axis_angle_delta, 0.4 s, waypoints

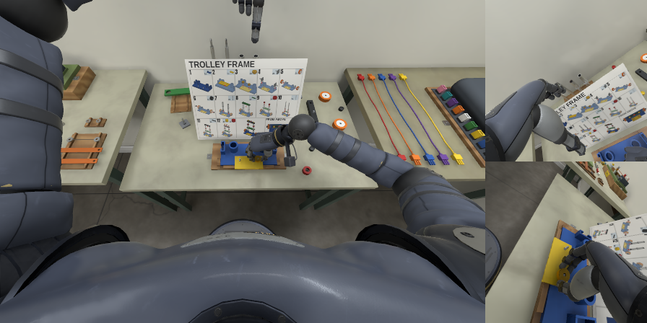R 416 -61 44, 0 0 -100, 20 98 0, 18, tips 14 30 124, 24 64 125, 6 63 125, -10 42 56, -22 41 51. L 556 -26 424, 0 0 -100, -100 0 0, 96, tips 15 12 123, 21 -106 124, 4 -106 125, -13 -107 122, -28 -104 102. Base. Head 0 63. Camera 113 0 613, 45 0 -89, 0 -100 0

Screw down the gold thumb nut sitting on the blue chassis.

right position: 0.0 0.1 0.0; rotation: 0.00 0.00 -1.00 44.8; gripper: 0.3; thumb: 0.1 0.9 -0.2; index: -0.1 -0.5 -0.1; middle: 0.0 -0.4 -0.1; ring: 0.0 0.1 0.0; little: 0.0 0.0 0.0
left position: 0.0 0.0 0.0; rotation: 0.18 -0.98 0.09 0.1
base: 0.0 0.0 0.0
